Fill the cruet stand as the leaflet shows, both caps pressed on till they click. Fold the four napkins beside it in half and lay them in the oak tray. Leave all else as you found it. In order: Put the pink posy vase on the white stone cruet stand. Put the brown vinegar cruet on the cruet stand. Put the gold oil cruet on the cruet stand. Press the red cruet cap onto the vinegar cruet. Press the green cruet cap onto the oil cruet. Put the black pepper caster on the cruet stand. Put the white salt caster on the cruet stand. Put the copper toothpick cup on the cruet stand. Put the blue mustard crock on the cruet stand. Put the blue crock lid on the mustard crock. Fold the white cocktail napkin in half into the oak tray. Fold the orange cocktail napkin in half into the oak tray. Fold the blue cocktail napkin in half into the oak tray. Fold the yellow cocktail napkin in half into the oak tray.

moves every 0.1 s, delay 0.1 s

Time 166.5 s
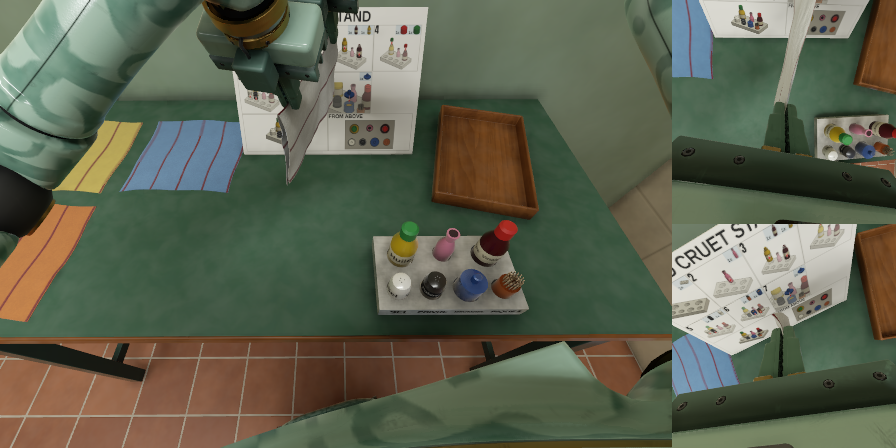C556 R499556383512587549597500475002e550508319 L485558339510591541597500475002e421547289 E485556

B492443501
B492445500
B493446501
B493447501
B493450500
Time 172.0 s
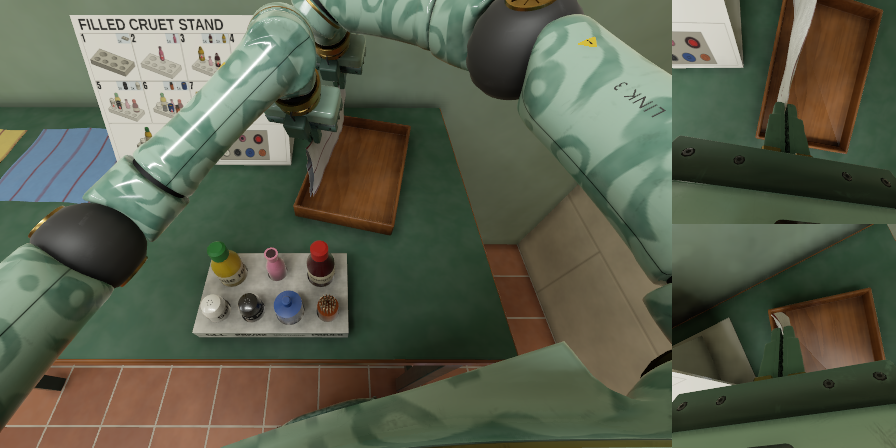C556 R503589404512587549597500476002e543533323 L490590360510591541597500475002e438565287 E485556

hold
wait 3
R500504499 L501504499
R500509499 L501510499
R500515500 L500515499
R501518499 L500518499
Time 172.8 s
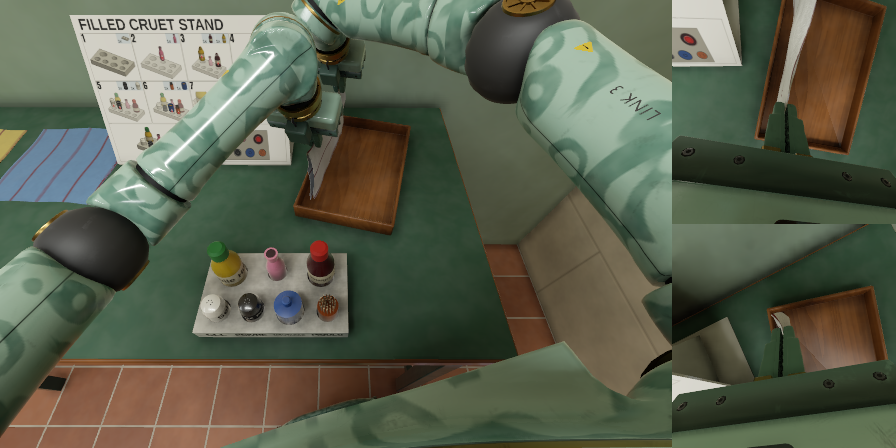C556 R503592404512587549597500476002e543534323 L490593360510591541597500475002e438566286 E485556

R504517498 L504517499
R507514498 L507514498
R509511497 L510511497
R511510496 L511510496
R512510496 L512509496
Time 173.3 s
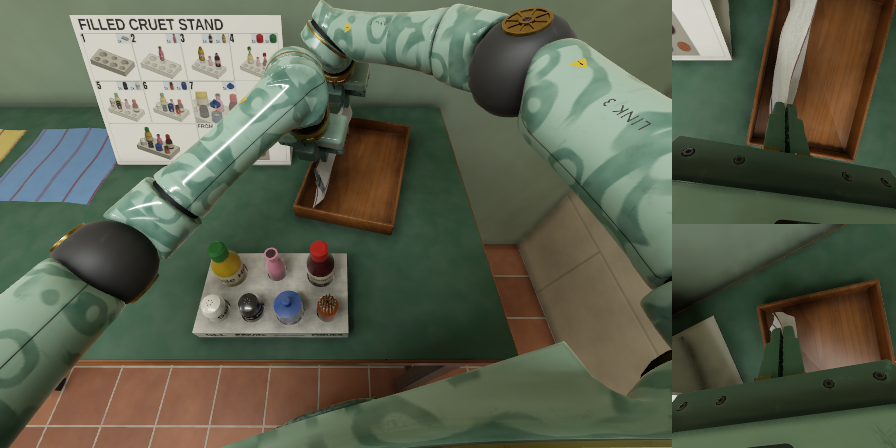C556 R506600403512586549597500476002e546538323 L493601359510591541597500475002e440570285 E485556

R512510496 L512510496
R512510497 L512510496
R513510497 L513510496
R513511496 L514511496
R513511496 L513511496
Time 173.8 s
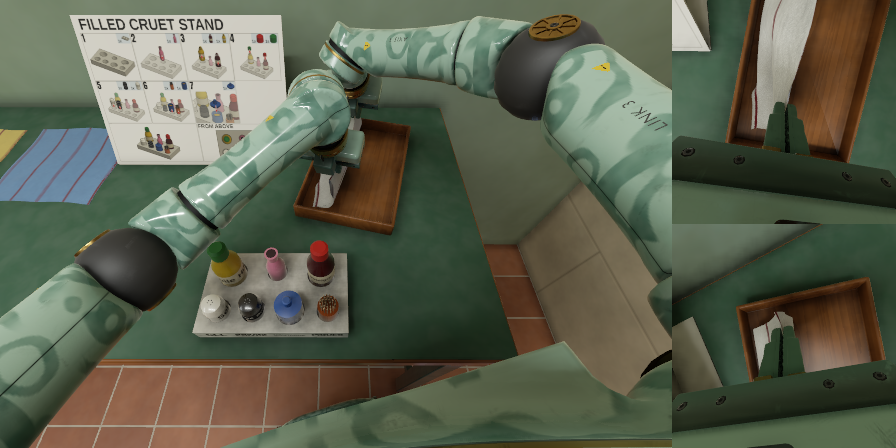C556 R513606401512586549597500476002e553540324 L500607357510591541597500476002e445572284 E485556

R513511496 L513511496
R513510496 L512510496
R513511496 L513510496
R513511496 L513510496
R513510496 L512511496
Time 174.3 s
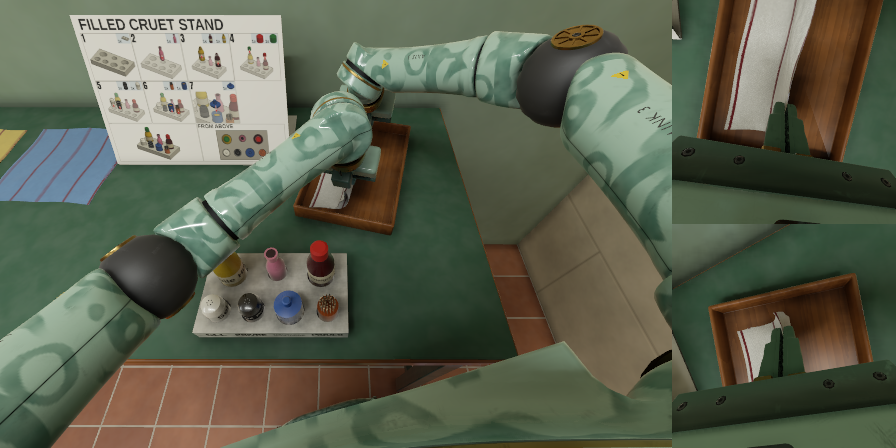C556 R520613399512587549597500475002e560542324 L507614355510591541597500476002e450573282 E485556

R512510496 L512510496
R511509497 L512509497
R511508497 L511508497
R511508497 L510508497
R510508497 L510508496
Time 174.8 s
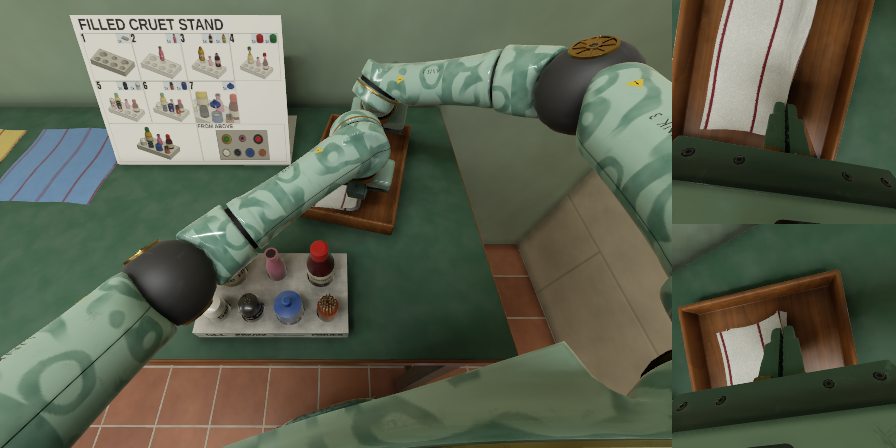C556 R527618398512586549597500475002e566544324 L514619354510591541597500476002e456574281 E485556

R510507497 L510507496
R509507497 L509507497
R508506497 L508505498
R506504498 L505504498
L503502499
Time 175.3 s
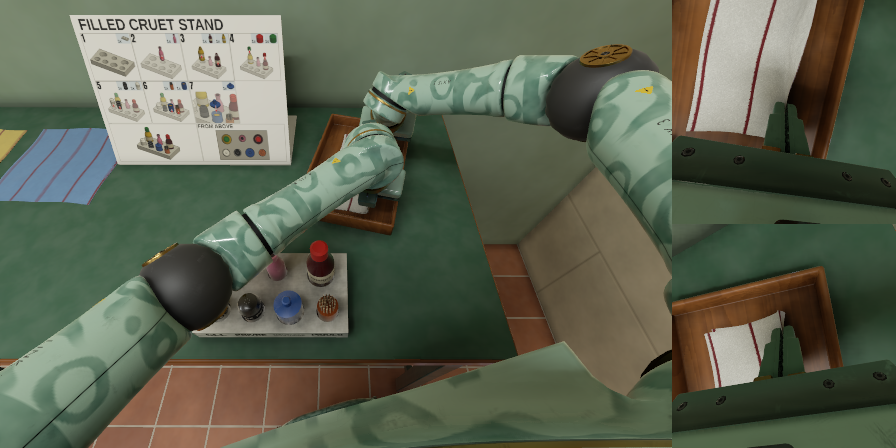C556 R532623397513586549597500475002e571546323 L519624352510591541597500476002e461574280 E485556

hold
hold
L500499499
R500499499500499500520 L500499499500500500520
hold
hold
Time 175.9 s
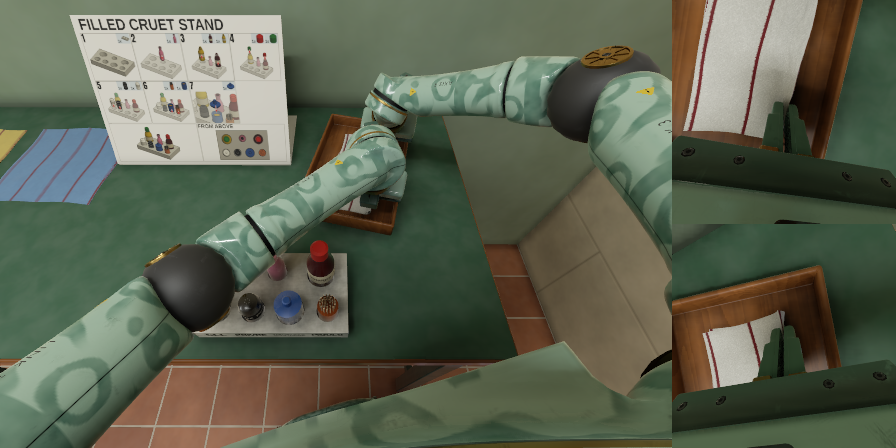C556 R532623396512586549597500476022e571546323 L519624352510591541597500476022e461574280 E485556

hold
hold
R500500500
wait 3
R501499499 L501499499
R503498499e505502499 L503499499
R505497499 L504498499
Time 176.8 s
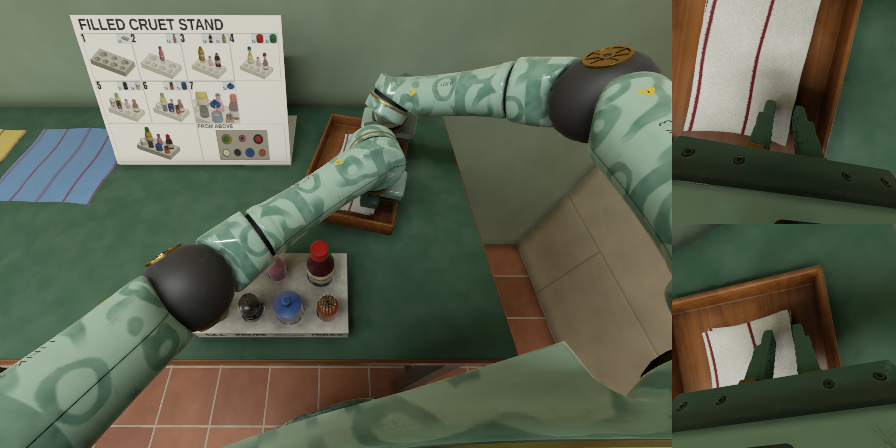C556 R532623396512587549597500476022e571546323 L519624352510591541597500475022e461574280 E485556

R506496498 L505496498
R505493498 L505494498
R505492498 L506492498
R506491498 L506491498e502493503
R505490498 L505490498e500491505
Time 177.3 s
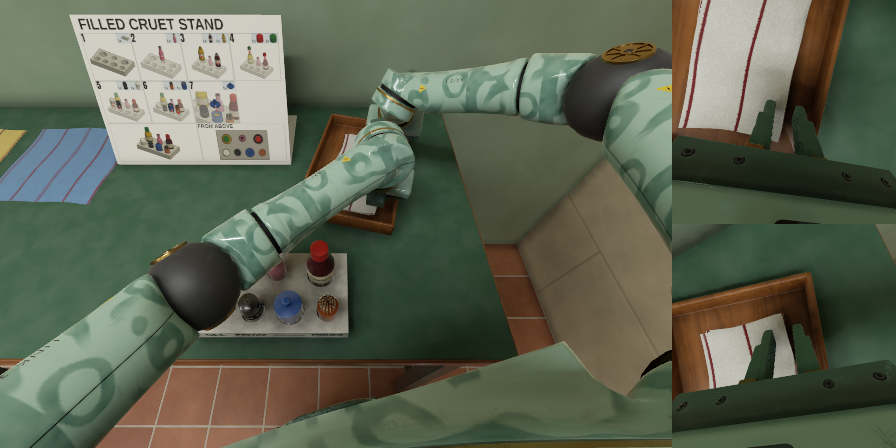C556 R535620396512586549597500476022e575544322 L522621351510591541597500476022e463572280 E485556

R505488499 L505488498e499490505
R505485499500501500506 L504485498500500500506e498489506
R502480498 L501480498e495491506
R497475497500500500506 L496475497500500500507
R492469496 L492469496
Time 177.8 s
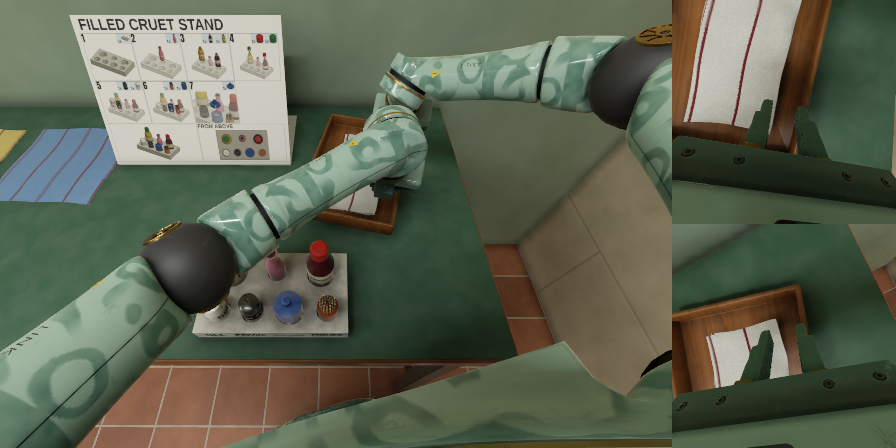C556 R537613395512586549597500476028e579540322 L524614351510591541597500476028e462567283 E485556

R489465496500500500506 L489466496500500500506
R487463496 L487464496
R487464496 L487464496
R490471496 L490471496
R493480497 L493480498
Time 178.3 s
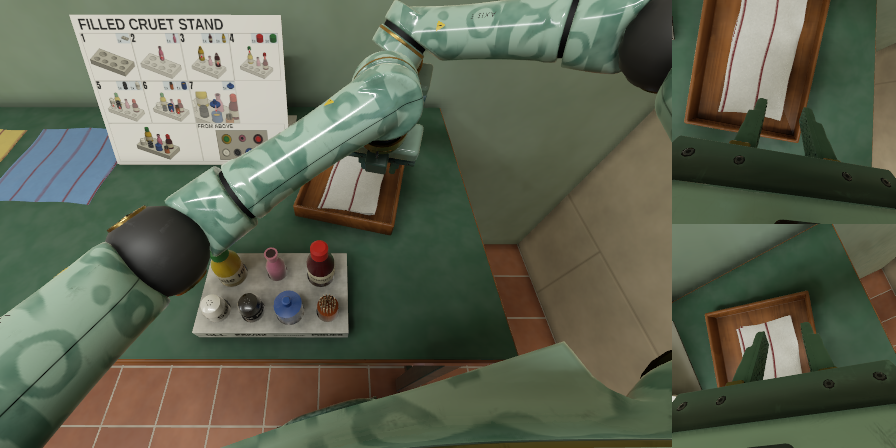C556 R531592393512586549597500476040e579527322 L518593348511590541597500475040e455563286 E485556

R497490499 L497490499
R499496500 L499496499
hold
hold
R493498493500499500503 L495498493500499500503
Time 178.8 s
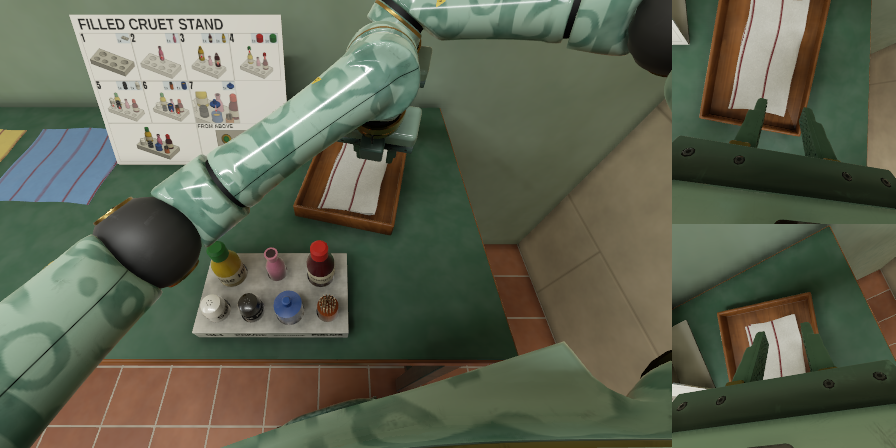C556 R530588392512587549597500476040e578526322 L517590348510591541597500475040e454562287 E485556

R485497486500498500505 L489496486500497500505
R476494480500496500500 L483494479500496500500e480507499
R470493475500495500503 L479493473499495500503
R467492472500495500500 L476493470499495500500
R466493471500495500503 L475493469500495500503
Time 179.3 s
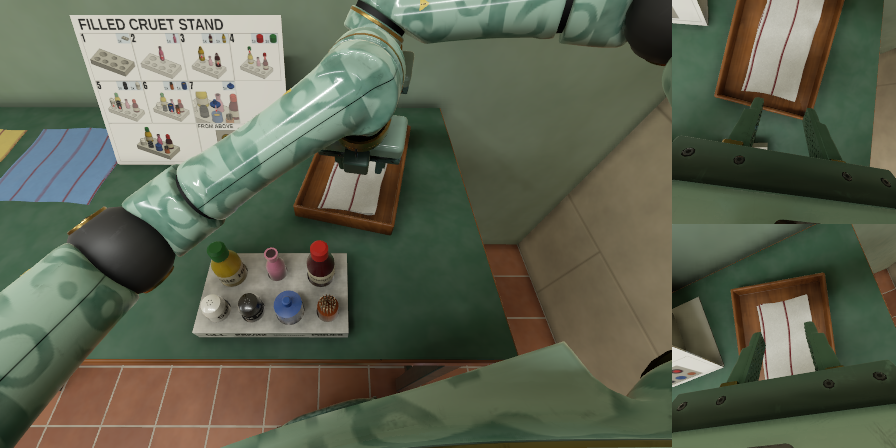C556 R518586382509586549598500482048e575523322 L509587338508591542598500482048e446566286 E485556

R466493471500495500500 L475493469500494500500
R466493471500495500500 L476492470499494500500
R466493471500494500500 L476492470499494501500
R467493472499494500505 L476493470499495501505
R467492472499495501500 L476493469499495500500
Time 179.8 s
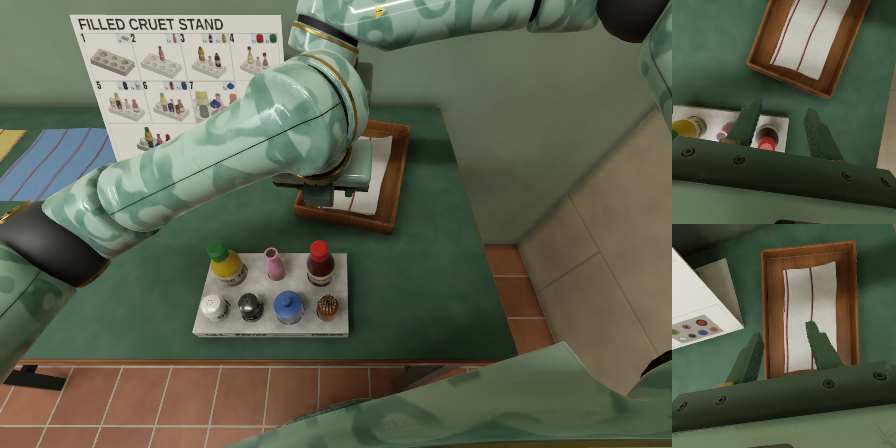C556 R498582365504586550600500493056e564518323 L494582319503590543600500493056e426561287 E485556

R468493472500495501500e479497500 L477493470499494500500
R474494477500496500500e481499500 L481494476499495501500e476468502
R482496484500497500500 L486495483498497501500e482471501
R491498492 L493497491e490483500
L498499497
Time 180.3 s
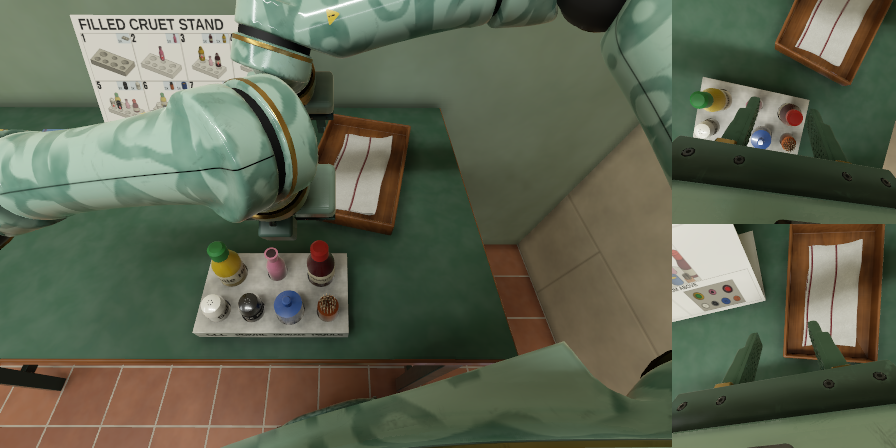C556 R486580355500586550600500500056e556517322 L486580309500590543600500500056e416549287 E485556

hold
L500500500500500500500
hold
hold
hold
B500503500
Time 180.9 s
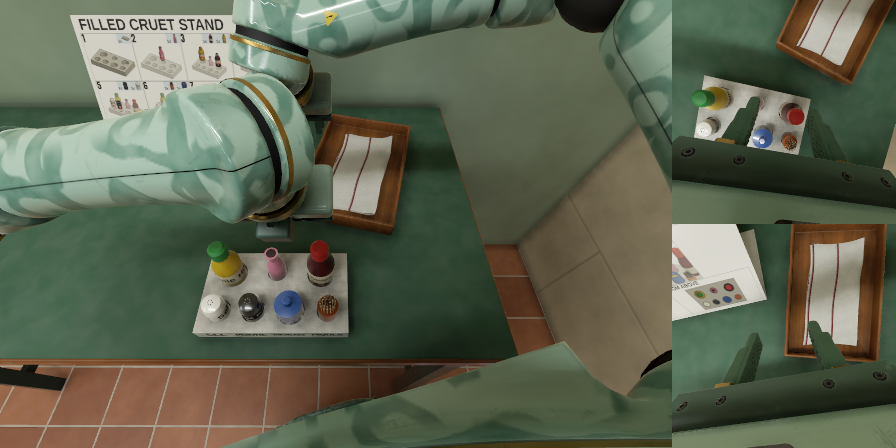C556 R486580355500586550600500500056e555517322 L485580309500591542600500500056e415548287 E485556

B501507500
B503512500
B504518500
B504523500
B505527500
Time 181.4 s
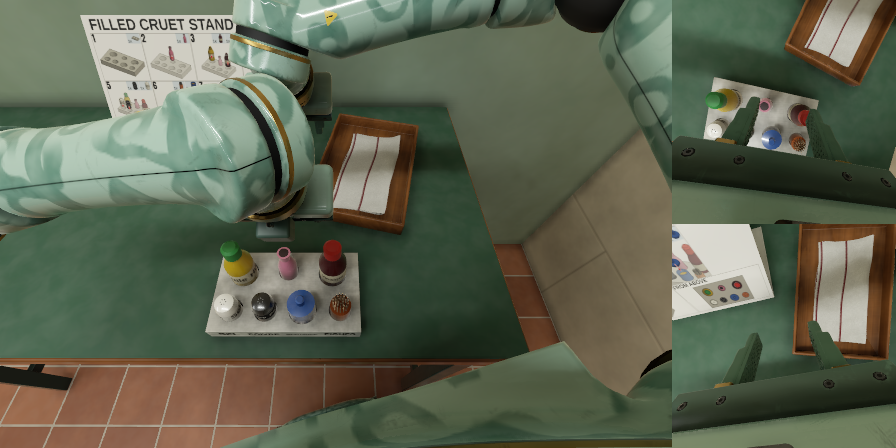C556 R485580355500586550600500500056e555517322 L485580309500591542600500500056e415548287 E485556

B506532501
B507538501
B507542500
B508546500
B509549501
